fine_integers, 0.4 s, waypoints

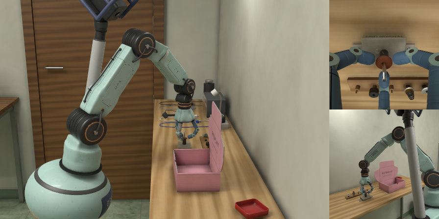R 320 345 46, 1 1 -100, 40 92 1, 31, tips 0 -24 132, 20 11 133, -20 12 132. Base. Camera 394 -1421 681, -9 96 -27, 100 9 0
31956,34521,4639,6430,30681,181,3066,0,-2382,13249,2014,1147,13277,-1987,1156,13245,0,0,0

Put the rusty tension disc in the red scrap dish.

31983,34527,4658,6402,30672,192,1956,0,-1782,13249,1455,826,13279,-1587,956,13245,-6,-2,0
